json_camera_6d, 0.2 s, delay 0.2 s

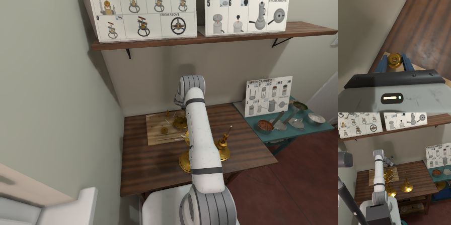R 182 -31 1094, 50 26 83, 64 54 -55, 40. Base. Camera 823, 0 -71 -71
{"arm": {"position": [0.182, -0.031, 1.094], "rotation": [0.587, -0.803, -0.105, 0.638, 0.539, -0.550], "gripper": 0.040}, "base": [0.000, 0.000, 0.000]}

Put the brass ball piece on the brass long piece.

{"arm": {"position": [0.217, -0.037, 0.985], "rotation": [0.678, -0.704, -0.209, 0.453, 0.625, -0.636], "gripper": 0.027}, "base": [0.000, 0.000, 0.000]}
